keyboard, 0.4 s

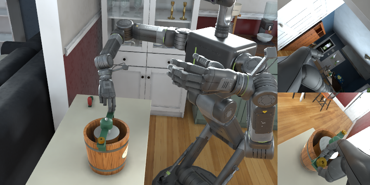R -110 724 1101, 0 100 1, 22 1 -97, 22, tips 15 30 123, 24 67 125, 6 66 125, -10 40 59, -21 40 53. L 137 284 672, -74 -16 66, 65 11 75, 96, tips 15 12 123, 21 -106 124, 4 -106 125, -13 -107 122, -28 -104 102. Base. Camera 964, 2 50 87, 100 -4 0

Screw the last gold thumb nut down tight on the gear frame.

R> d1 e26 x15 ring 0 1 -1 little 0 1 -1
